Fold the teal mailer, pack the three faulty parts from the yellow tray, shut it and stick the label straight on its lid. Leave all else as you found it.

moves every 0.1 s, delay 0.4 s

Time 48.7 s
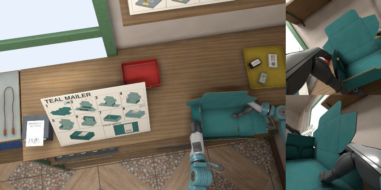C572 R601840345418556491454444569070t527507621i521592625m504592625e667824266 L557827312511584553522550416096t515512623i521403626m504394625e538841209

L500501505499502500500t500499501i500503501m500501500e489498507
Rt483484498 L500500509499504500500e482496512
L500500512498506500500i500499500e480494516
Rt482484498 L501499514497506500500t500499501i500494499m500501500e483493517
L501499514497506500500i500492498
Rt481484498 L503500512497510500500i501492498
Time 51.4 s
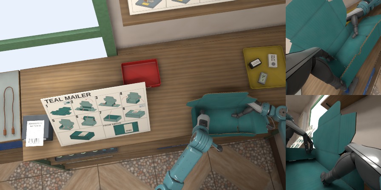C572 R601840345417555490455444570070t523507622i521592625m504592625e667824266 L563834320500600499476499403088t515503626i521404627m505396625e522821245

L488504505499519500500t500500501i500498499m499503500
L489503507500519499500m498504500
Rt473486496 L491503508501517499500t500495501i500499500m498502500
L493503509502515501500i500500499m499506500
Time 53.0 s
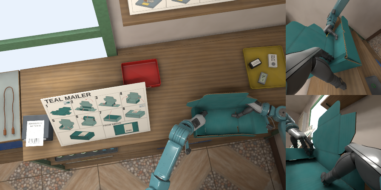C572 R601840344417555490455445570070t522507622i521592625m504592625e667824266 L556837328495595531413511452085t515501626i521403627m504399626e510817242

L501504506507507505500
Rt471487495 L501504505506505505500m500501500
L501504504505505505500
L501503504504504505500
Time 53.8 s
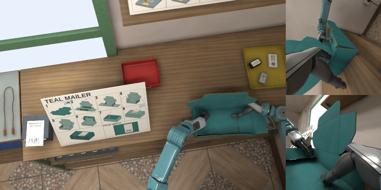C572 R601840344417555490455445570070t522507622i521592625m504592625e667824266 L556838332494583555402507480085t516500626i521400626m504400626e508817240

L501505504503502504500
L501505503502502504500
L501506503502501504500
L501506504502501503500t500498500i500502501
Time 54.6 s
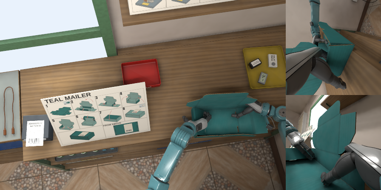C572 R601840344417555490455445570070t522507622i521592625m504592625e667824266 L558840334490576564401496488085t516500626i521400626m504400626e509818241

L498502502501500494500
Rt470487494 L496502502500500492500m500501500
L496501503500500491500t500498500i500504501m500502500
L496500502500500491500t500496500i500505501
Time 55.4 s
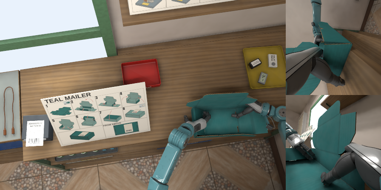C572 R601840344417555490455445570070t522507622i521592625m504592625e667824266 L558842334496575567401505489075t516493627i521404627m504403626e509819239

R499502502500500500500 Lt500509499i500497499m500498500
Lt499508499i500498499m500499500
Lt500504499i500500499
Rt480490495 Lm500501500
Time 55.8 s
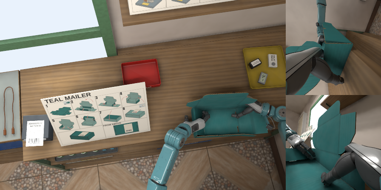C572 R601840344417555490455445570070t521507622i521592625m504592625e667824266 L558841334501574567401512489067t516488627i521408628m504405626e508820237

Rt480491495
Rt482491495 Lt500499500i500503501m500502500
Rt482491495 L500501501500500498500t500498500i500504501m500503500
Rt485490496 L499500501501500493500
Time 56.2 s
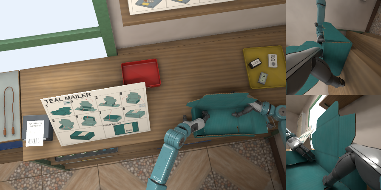C572 R600838345416554489455446571074t513503622i521592625m504592625e667824266 L557841334501575567401512489074t515494626i521406626m504405626e508820237

Rt486489496 L498500501501500492500
Rt489488496 L498500501500500493500i500503500
Rt489488496 L499500501500500496500m500501500
Rt490488496 L500501501t500499500i500503500
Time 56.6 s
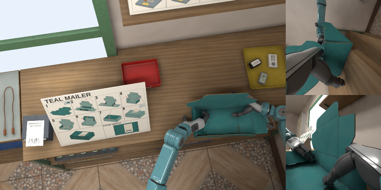C572 R600838345416553489456446571073t513504623i521592625m504592625e667824266 L558841334502574567401513489072t515493625i520406626m504407626e508820237

Rt492488497
Rt494487497 Lt500498500i500503500m500501500
Rt496487497
Rt493488497
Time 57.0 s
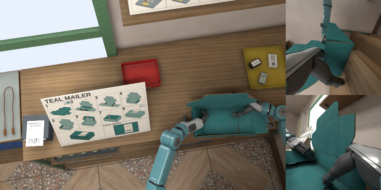C572 R600838345416554489456445571073t515504623i521592625m504592625e667824266 L557840335510573567403523489069t516492625i520408626m504408626e508821236

Rt493487497 Li500504500m500502500
Rt492487497 Lt500499500
Rt492488497
Rt492487497 Lt500498499i501504500m500501499
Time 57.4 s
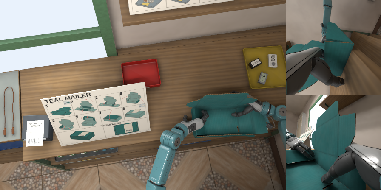C572 R600838345416554490456445571074t517503623i521592625m504592625e667824266 L558841335510573567403523489067t516491625i520409626m504409626e508821236

Rt492488497 Lm500501499
Lt500498500i500504500m500502500
Lt500497500i500506500m500504500
Lt500496500
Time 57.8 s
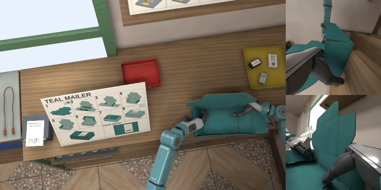C572 R600838345416554490456445571074t518503622i521592625m504592625e667824266 L558841335510573567403523489065t516490625i520410626m504411626e508821236

Li500506500m500503500
Lt500496499i500506500m500503500
Rt492487498 L500501500500500502500i500507500m500503500
Rt492489497 L500500500501500504500t500497500m500503500
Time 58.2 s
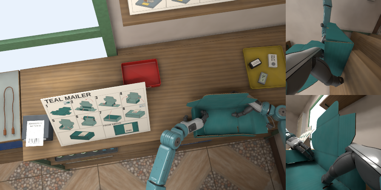C572 R600838345416554490456445571074t518503622i521592625m504592625e667824266 L558841335510573567403523489060t516487625i521412626m504413625e508821236

Rt492488498 L500499500501500506500t500497500i500507500m500503500
Rt494488497 L500499500501500506500t500495500i500508500m500503500
Rt492488498 L500499501501500506500t500495499i500508499m500504499
L500499501501500507500t500495499i500509499m500504500
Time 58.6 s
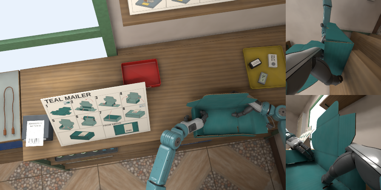C572 R600838345416554490456445571074t518503622i521592625m504592625e667824266 L558841335509573567403522489053t516483624i521414626m504417625e508821236

Rt493488498 L500499500501500507500t500494499i500509499m500505500
Rt492488497 L502503500499500510500t500493499i500509499m500504500
Rt493489497 L504506501496500515500t500493499i500509499m500504499
Rt493488498 L505506501496500512500t500493499i500509499m500505499
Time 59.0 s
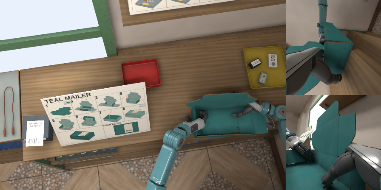C572 R601838345416554490456445571074t518503622i521592625m504592625e667824266 L558840335503573569402514489043t516478624i521419626m504421625e508820236

Rt492488498 L504504500t500493499i500508499m500505500
L501503500499500498500t500492498i500508499m500505500
L500502500500500493500t501489498i500507499m500505500
L499501500500500491500t502487496i500508498m500505499
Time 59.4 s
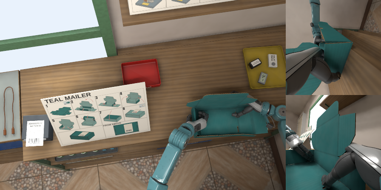C572 R601838345417554490456445571074t517503621i521592625m504592625e667824266 L558841335491573568401498489030t516471623i521427625m504426625e508818240

L498500500500501491500t503486496i500510498m500504499
L499500500500501491500t503485496i500511497m500504499
L499500500501500491500t503485496i500512497
L498500500501500491500t503484495i499513497m500505499
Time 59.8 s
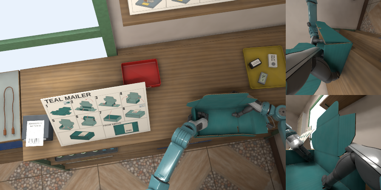C572 R601838345417554490456445571074t517503621i521592625m504592625e667824266 L559842335490574567401496489023t515469623i521432625m504431624e509818240

L498500501500500491500t504483494m500506498
L498499501500500492500t504481494i499514496m500507498
L499499501501500494500t505480493i499515495m500508497
L499499501i499515495
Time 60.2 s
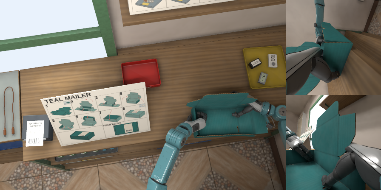C572 R601838345416554490456445571074t517503621i521592625m504592625e667824266 L558841335500575567401509490019t515467623i521432625m504434624e508819238

Rt492488498 L500499501500499498500t505479492i499516495m500509497
Lt505478491i500516495
Lt505476491i500517495m500510497
Lt506475490
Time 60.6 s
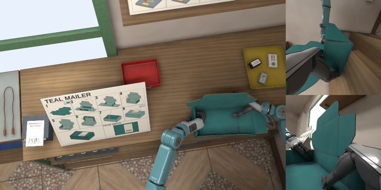C572 R601838345416554490456445571074t517503621i521592625m504592625e667824266 L558841335509573567403521490018t514466623i521434625m504434625e508821236

L500500500t506474489i499516495m500510497
hold
Lt505472487i499516494m501510496
hold
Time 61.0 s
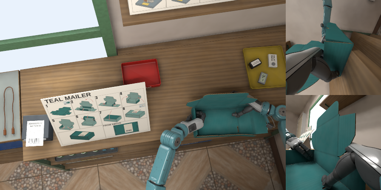C572 R601838345416554490456445571074t517503621i521592625m504592625e667824266 L558841335510573567403523489015t515466623i521436625m504435624e508821236

R500507498t491488498 Lt504473487m500510496
Lt505472486i500513495m500510496
L502500500500501501500t504475489i500511496m500509497
L503501500502501504500t504481492i500508497m500508497
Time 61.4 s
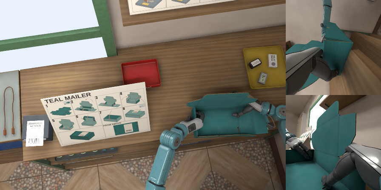C572 R601838345417554490456445571075t517502621i521592625m504592625e667824266 L557841335510573567403523489005t516461622i521443623m504439624e508821235

L503503500504501507500t503484494i499505498m500506498
L504506499505501511500t502487495i499504499m500505498
L504508499507501512500t502488496i499503499
L503509499510500508500t502489496i500502499m500504498
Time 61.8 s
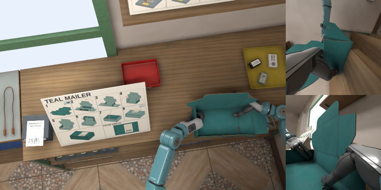C572 R601838345416554490456445571075t517502622i521592625m504592625e667824266 L557841335509573568403521490005t516461622i522443624m504439624e508821236

L502509499511500504500t503490497m500503499
L502510498511500502500t503491497i500502500
L502512498512501501500t501490497i500502500
L501513498511501501500t499491497i500504499m501502499
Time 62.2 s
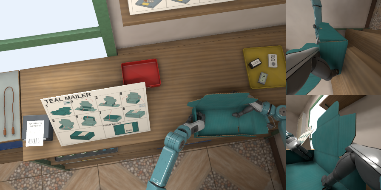C572 R601838345416554490456445571075t516502622i521592625m504592625e667824266 L557841335501568573401509492005t516461622i521442624m504440624e507821235

Rt491489497 L501515498509501502500t498491497
hold
Lt498490497i499504499m500503500
Rt490488498
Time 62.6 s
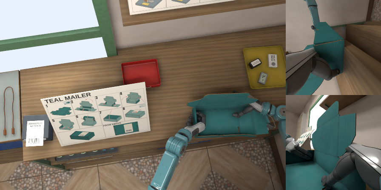C572 R601838345416554490456445571075t516502622i521592625m504592625e667824266 L558840335498556583401509492007t519463623i521442624m504441624e507823231

hold
Li500505499m500503499
hold
R500507499500500498500 L501514498505502502500t499483494i500509497m500505498
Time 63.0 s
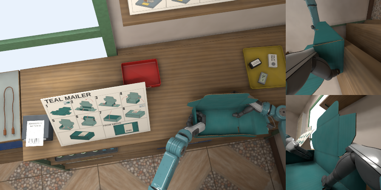C572 R601838345416554490456445571075t516502621i521592625m504592625e667824266 L557840335498556583401508491006t518462623i521442624m505440625e507824230

R501504500498502498500t490489497 L501511499498504501500t501472487i499516493m500509496
R502500501496505498500 L501508500493505501500t502468483i499519490m500511494
R504494502494508499500e513505493 L500503501490505501500t504467483i499520490m500511495
R506490503493508499500t493490498 L500501500489504500500
R505490502494507499500t497495499 L501501500
R502492501497505500500t505505504
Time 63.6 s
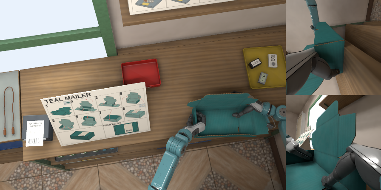C572 R601838345417554490456446572076t516501622i521592625m504592625e668825266 L558841335498559581401508493005t516462623i521443624m504441625e507823232

R501496500499502500500t507511505 L500501500500500500500
Rt507510504
Rt504507502
hold
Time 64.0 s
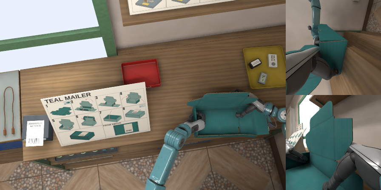C572 R603835346416554493463454581086t507491619i521592625m504592625e673826263 L558841335502570572400506496004t514461623i517443624m503442624e506819237

hold
hold
L501499499
hold
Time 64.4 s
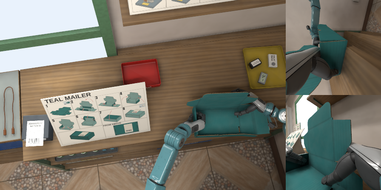C572 R603833347416554495466455583077t514500624i521592625m504592625e673826262 L558841335502570572400506496004t514461623i517443624m503442624e506819237

hold
hold
B500503500
B500511500
B500521500
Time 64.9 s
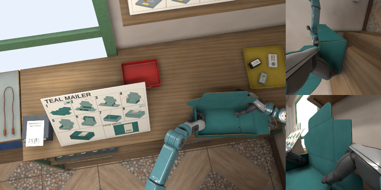C572 R603833347416554495466455582075t515502624i521592625m504592625e673826262 L558841335502570572400506496004t514461623i517443624m503442624e506819237

B500523500
B500513500
hold
hold
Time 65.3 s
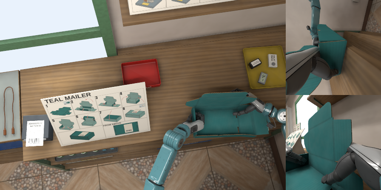C572 R601833346416554495466455583075t515502624i521592625m504592625e671826262 L555841334502570572400506496004t514461623i517443624m503442624e504819237

hold
hold
hold
Lt508468483i503521490
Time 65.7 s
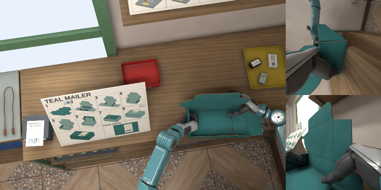C572 R595833345416554495466455583075t515502624i521592625m504592625e665826261 L550841333502570572400506497004t514461623i517443624m503442624e498819236

hold
hold
hold
R497500501500497500500 L499501495500496500500
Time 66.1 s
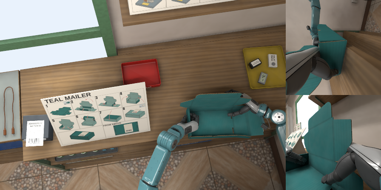C572 R596833345416554495466455582075t515502624i521592625m504592625e666826261 L550841333502570572400506497004t514461623i517443624m503442624e499819236

R495500502500493500500 L499501490500493500500
R493500503500491500500 L499501488499492500500
R493500502500492500500 L499500489499492500500t506469484i499520491m501510496
R496500501500495500500 L499500493500494500500t506470485i499519491
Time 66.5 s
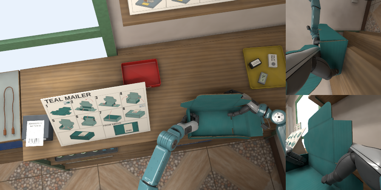C572 R595833345416554495466455582075t515502624i521592625m504592625e666826261 L550841333502569572400506496004t515461623i521443624m503442624e499819236

L500499497t505477490i500514494m501507497
L500498500499498500500t502492498i502506498m500503499
L501499500t499500500i499500500m499500500
R500500500 L501498500499498500500t500501500i500499500m499499500
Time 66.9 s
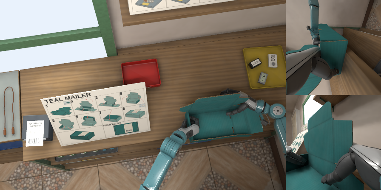C572 R593833346417554485456455578075t515502624i521592625m504592625e662822267 L549841329493570571401506485004t514461623i518443624m504441625e498821231

L500498499499498499500t501499499i500500499m500501499
L500498499499498499500t501499499i500500499m500500499
L500497499498498500500t501501499i500498500m500498499
L501492499497498500500t500509500i500491501m500492500
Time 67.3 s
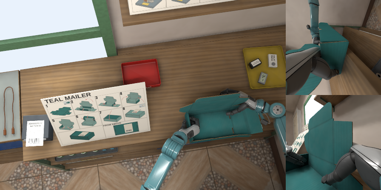C572 R593833346417554484456455578075t515502624i521592625m504592625e662821268 L549841328491570571402506482007t515463624i521442625m503440625e498822230

L502487498496499499500t500508500i500494501m501494500
L502482496495500499500t500511501i500491501m501492501
L501479495494500499500t500505501i500496500m501497501
L501477495494500499500t500506501i500494500m500495501
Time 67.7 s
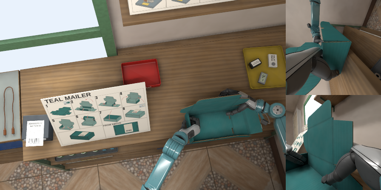C572 R593833346417554484456455578075t515502624i521592625m504592625e662821268 L549839328489572568402506479010t515464623i521440624m503439624e499822230

L502478495494500499500t500503500i500498500m500498500
L506483497495500499500t500506500i500495500m500495500
R502500500500500499500 L510488498495500499500t500502500i500498500m500499500
R511498501499502495500 L514494500495500499500t500506500i500494500m500494500
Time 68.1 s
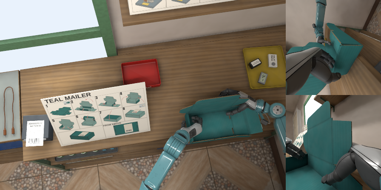C572 R593833346417554484456455578075t515502624i521592625m504592625e662821268 L550833326490576564403506478028t515474624i521432625m504431625e498819234

R522494502498505490500 L517498501496500500500t500502500i500498500m500498500
R536491503496508483500 L519500501497500500500t500507500i500494500m500493500
R544491503494510479500t500502500i500497500m500498500 L520500501497500499500t500502500i500498500m500498500
R539495502492513481500t501506501i500495501 L518501501496500499500t500507500i500493500m500494500
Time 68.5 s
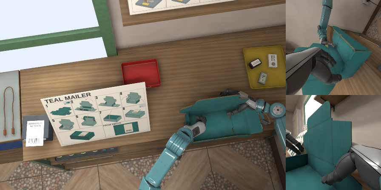C572 R593833346418555484455456578075t515502624i521592625m504592625e662821268 L553825324491582557403505477037t515479624i521427625m504427625e499816239

R528500502489515486500t500502500i500497500 L517503502496500500500t500502500i500498500m500499500
R517505502487517490500t500501500i500498500 L513507502497500499500t500507500i500493500m500494500
R512507502487518492500t500510500i500493500m500496500 L509511503498500499500t500502500i500499500m500498500
R507507501489515494500t500500499i500498500m500498500 L505516503498500500500t501507500i500494500m500493500
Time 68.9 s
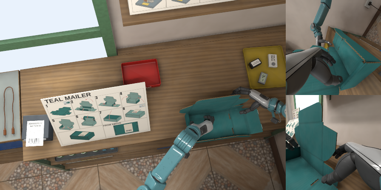C572 R609831347433573490457473586073t515502624i521591625m504591625e676819267 L561825325492585553403505477047t515484624i521422625m504422625e503815244

R505505502492511495500t500502500i500498500 L502519504t501502500i500499500m500498500
R503503502496506497500t501514498i500490499m500493499 L501521505499500500500t500507500i500493500m500493500
Rt500501500i500501500m500498500 L500521505499500499500t500502500i500498500m500498500
Rt500498500 L501520504t500507500i500493500m500493500
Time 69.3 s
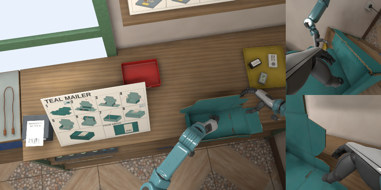C572 R617833348441581491477494597063t515509625i521585625m504588625e682817266 L566829325492587549403504477057t515489624i521417625m504417625e508816246

L501520503499500500500
Rt500496500 L500518502m500496500
L499516500
L500512500
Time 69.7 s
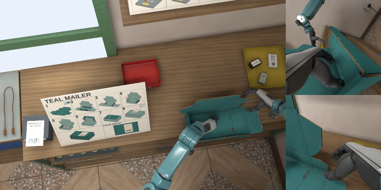C572 R618834348444582491485500599050t516516624i521579625m504584625e682816267 L567836327492588547403504477068t515494624i521412625m504412625e509818245

L499513500
Lt503499500
Li502499500
Lt505498501
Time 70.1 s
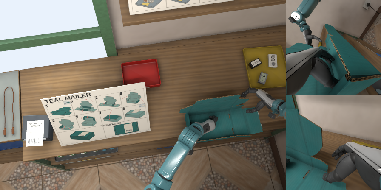C572 R618834348444582491484500599062t515509624i521586625m504585625e682816267 L567843328492588547403504477077t514499624i521407625m504407625e510819244

hold
Lt506498501i503498500
hold
R499501502 L498513501t507497501i503498500
Lt507497501
R500502502 Lt508497501i503498500
R500502502
hold
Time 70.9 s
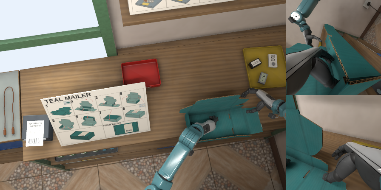C572 R618834348443582491484500599062t515508624i521586625m504585625e682816267 L567843328492588548403504476078t512500624i520408625m504407625e511820244

Lt508497501
R497501498 Lt509496501
R493503491 Li503498501
R490504482 Lt509496500
R490505474 Lt509496500
R491504469 Lt504496501i501501500m500501500
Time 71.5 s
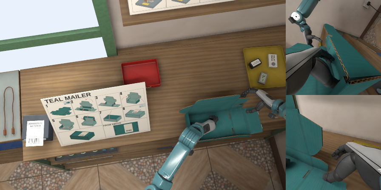C572 R618834348444582491484500599062t515508624i521586625m504585625e681816267 L567843328492588548403504476078t513500624i521408625m504407625e511820244

R491503467 Lt502491501i500506500m500503500
R487502470 Lt502488501i500508500m500504500
R478502474i501498500 Lt502488501i500507500
R470502483 Lt503490501i501505500m500501500
